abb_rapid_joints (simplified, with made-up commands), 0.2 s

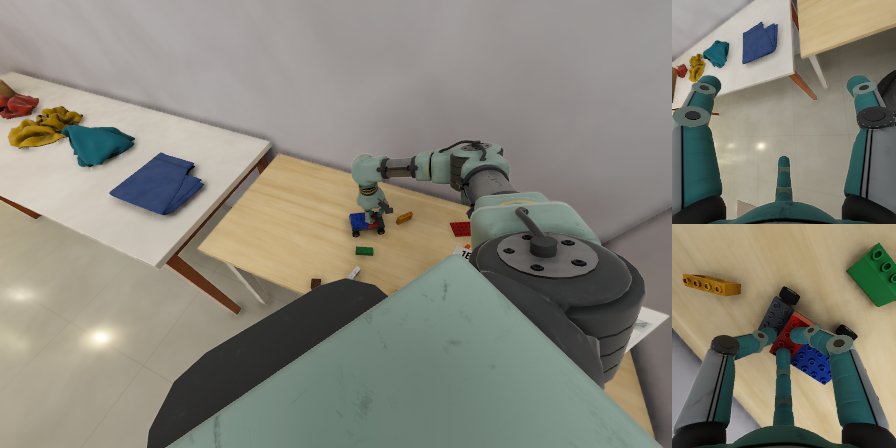R joints 57 53 -86 81 92 -92 -3, 452 -434 70, -10 -22 -97, 41 88 -24, 19, tips 0 -19 147, 16 8 146, -15 7 146. L joints -30 68 74 122 -109 106 -142, 346 465 495, 66 -35 -66, -56 -82 -12, 142, tips 0 82 147, 71 -41 147, -71 -41 147. Torso joints 472. Base. Head -32 55. Camera 85 -37 757, 49 -31 -82, -53 -85 0
T_ROB_R: MoveAbsJ [56.7,52.7,-85.7,81.4,91.6,-91.7,-3.5], v10, fine, tool0;
T_ROB_R: g_MoveTo 19.4;
T_ROB_R: Set_thumb [0.0,-18.7,146.7];
T_ROB_R: Set_index [16.0,7.8,145.6];
T_ROB_R: Set_middle [-14.9,7.5,145.7];
T_ROB_L: MoveAbsJ [-30.5,67.5,74.0,121.6,-109.0,105.5,-142.5], v10, fine, tool0;
T_ROB_L: g_MoveTo 142.1;
T_ROB_L: Set_thumb [0.0,82.0,146.6];
T_ROB_L: Set_index [71.1,-41.1,146.5];
T_ROB_L: Set_middle [-71.1,-41.1,146.5];
Set_torso [471.6];
Set_base [0.0,0.0,0.0];
Set_head [-32.0,54.9];

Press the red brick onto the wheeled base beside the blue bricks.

T_ROB_R: MoveAbsJ [55.6,51.7,-85.7,79.3,90.6,-90.1,-4.9], v50, fine, tool0;
T_ROB_R: g_MoveTo 21.7;
T_ROB_R: Set_thumb [0.0,-18.7,146.3];
T_ROB_R: Set_index [16.2,9.4,146.3];
T_ROB_R: Set_middle [-16.6,9.6,146.0];
T_ROB_L: MoveAbsJ [-30.4,67.8,73.7,121.6,-109.0,105.2,-142.2], v10, fine, tool0;
Set_base [0.2,-0.1,0.0];
